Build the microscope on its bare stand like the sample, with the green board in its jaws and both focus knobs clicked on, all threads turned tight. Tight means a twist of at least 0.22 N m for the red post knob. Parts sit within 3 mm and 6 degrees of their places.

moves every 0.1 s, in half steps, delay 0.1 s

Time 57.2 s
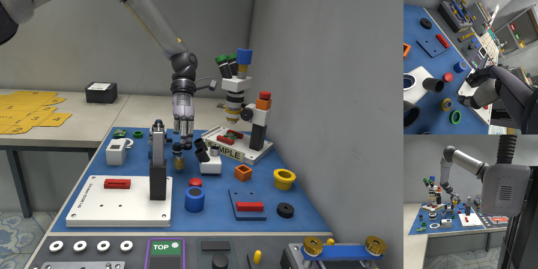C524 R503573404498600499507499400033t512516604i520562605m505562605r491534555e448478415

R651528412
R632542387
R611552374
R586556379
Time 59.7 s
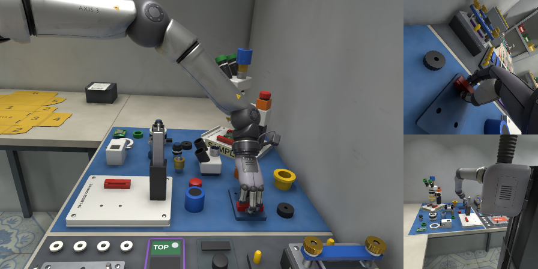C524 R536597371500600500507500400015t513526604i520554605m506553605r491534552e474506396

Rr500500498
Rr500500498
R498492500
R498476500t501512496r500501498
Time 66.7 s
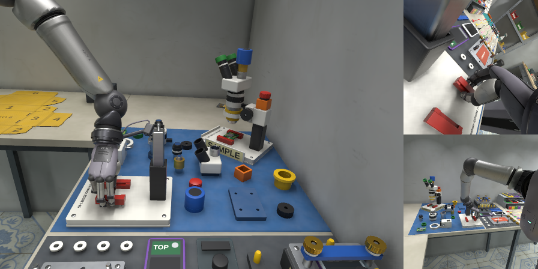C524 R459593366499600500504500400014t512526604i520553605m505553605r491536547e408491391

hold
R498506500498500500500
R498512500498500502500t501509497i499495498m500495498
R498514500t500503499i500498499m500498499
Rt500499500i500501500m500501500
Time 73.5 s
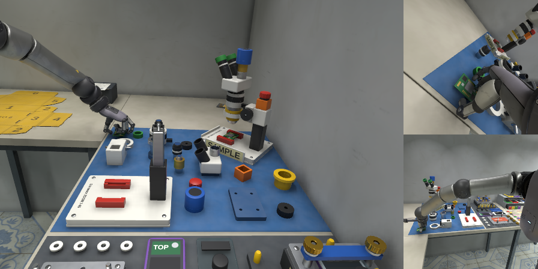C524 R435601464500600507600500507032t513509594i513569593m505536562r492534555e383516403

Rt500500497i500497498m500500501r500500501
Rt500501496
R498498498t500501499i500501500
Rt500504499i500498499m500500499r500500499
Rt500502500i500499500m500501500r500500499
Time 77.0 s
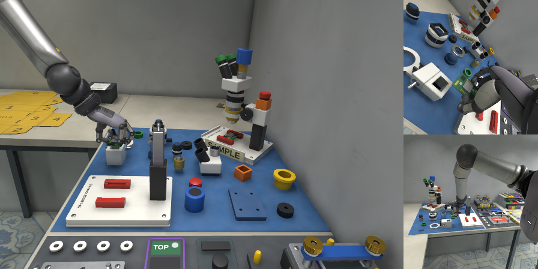C524 R452582401500600507600500507021t514516590i514562592m505537556r492535550e381483401

R538524348
R531526372
R523528405
R515526437
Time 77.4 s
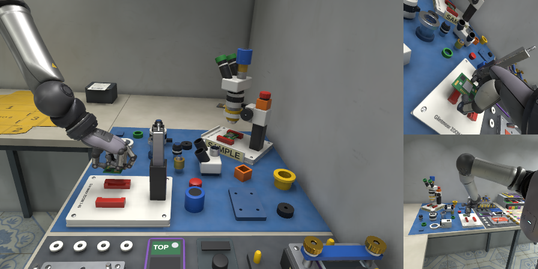C524 R458587378499600506600500507021t514516590i514562592m505537556r492535550e391491401

R506522464500500498500
R501516482
R500510492
hold
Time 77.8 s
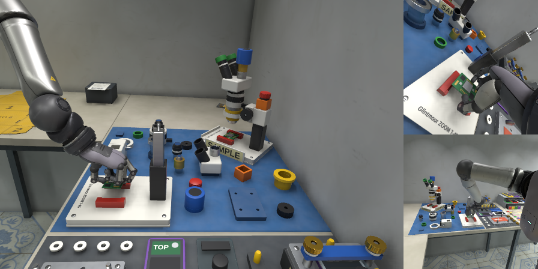C524 R459590374500600506600499507021t514516590i514562592m505537556r492535550e394496400

hold
R498500500
hold
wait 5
R498500500504498500500
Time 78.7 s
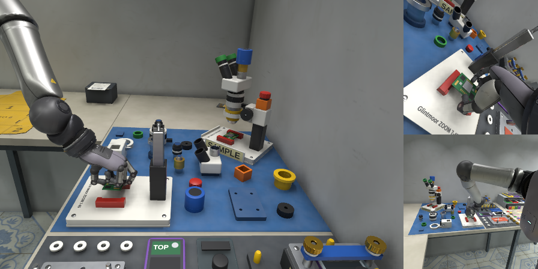C524 R459590374500600506600499507021t514516590i514562592m505537556r492535550e394496400

R498502498508496498500
R496504496512494497500
R496506494514494495500
R496508494512494497500
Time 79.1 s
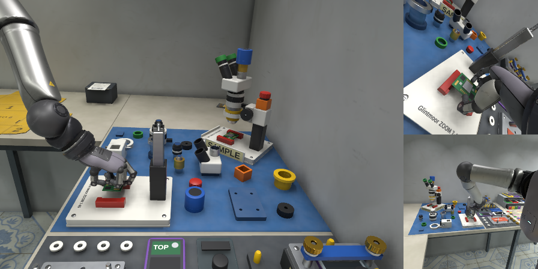C524 R459591374501599512600498509021t514516590i514562592m505537556r492535550e395498400

R498510496510496497500
R498512498506496498500
R498514498504498498500
R498514500
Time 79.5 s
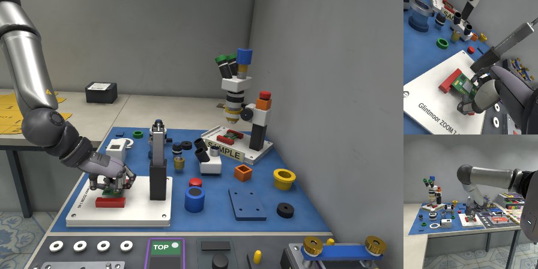C524 R458593373502599516599496512021t514516590i514562592m505537556r492535550e396501399

R498512500
hold
hold
hold
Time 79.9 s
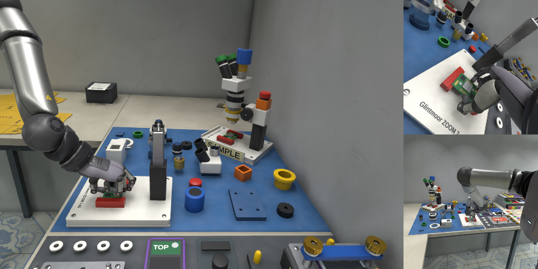C524 R458595373502599516599496512021t514516590i514562592m505537556r492535550e397503399

hold
R498502500498500500500
R498506500496500502500t499501500i500497499r500500499
R498506500i500499500r500500499
R498504500t500499500i500501500r500500501e496508502
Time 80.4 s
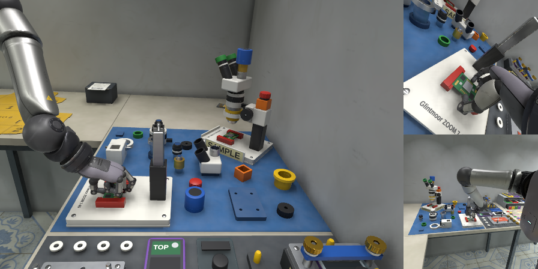C524 R458596373502599515599497512021t514516590i514562592m505537556r492535550e397503399

R498502500498500500500t500497500i500502500r500500501
Rt499496500i500504500
Rt498495500i499505500
Rt499494502i499507501m500500503r500499502
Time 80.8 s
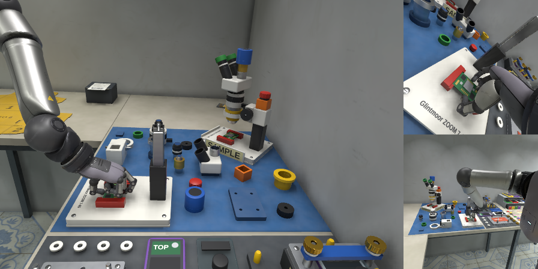C524 R458596373501599514599497511027t513512590i514566592m505537556r492535550e396504400

Rt500496501i499504500m500500504r500499503
Rm500500505r500499504
hold
R498496498m500500502r500500502
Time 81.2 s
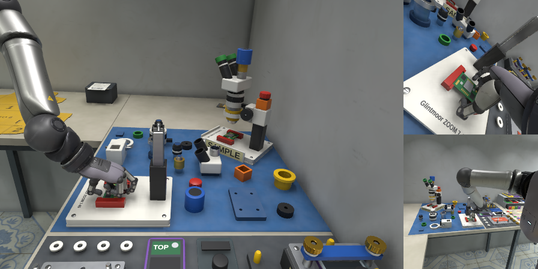C524 R458596373502599514599497512033t513508591i513570592m505537561r492534554e396504400

R498482496
R498466496500502500500t500498503i500504505m500500501
R494454504500512500500t500494509i500511513
R491448517498524502500t500488512i500515512
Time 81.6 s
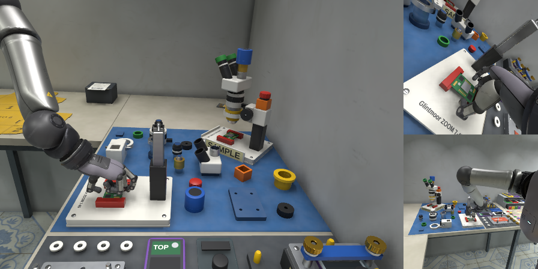C524 R458592373502599514599497510037t513506595i512575598m505537562r492534555e395500400

R486450537498542502500t500485509
R483454553496558504500t502488504i500506500
R480460569496572504500t500494500
R476464579494580506500
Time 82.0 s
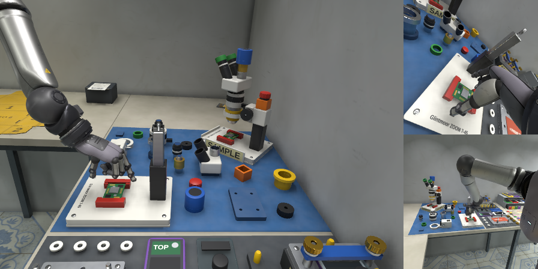C524 R456585380504599512598499482058t514491604i512586605m505537562r492534555e388487400

R475470585494582506500
R473474588494582508500
R471478588494582508500e488490501
R471480590494584508500e500508504
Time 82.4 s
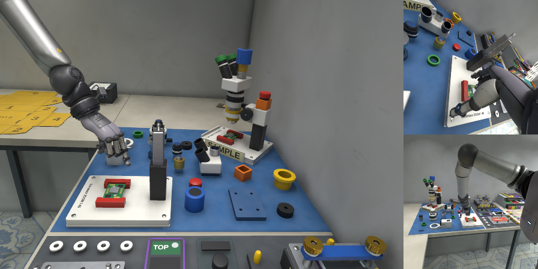C524 R453581395504600508580501440057t513491603i512585605m505537562r492534555e383480400

R471484590494584506500e512528507
R471488590494584506500
R471494588494582508500
R473498586494578508500
